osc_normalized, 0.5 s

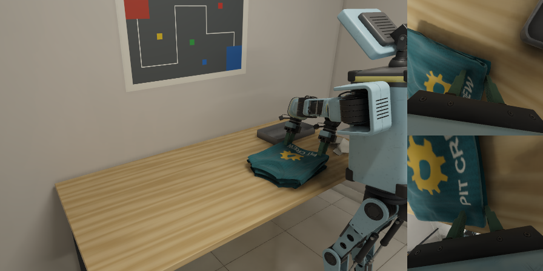R 318 -19 73, -8 38 -92, 21 -90 -39, 42. L 516 28 70, -8 38 -92, 20 -90 -39, 42. Base. Camera -590 1231 779, 80 -46 -39, -50 -86 -2

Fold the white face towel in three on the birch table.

[0.014, -0.061, 0.135, -0.120, -0.024, -0.001, 0.23, 0.011, -0.059, 0.137, -0.118, -0.027, -0.001, 0.24, 0.000, 0.000, 0.000]
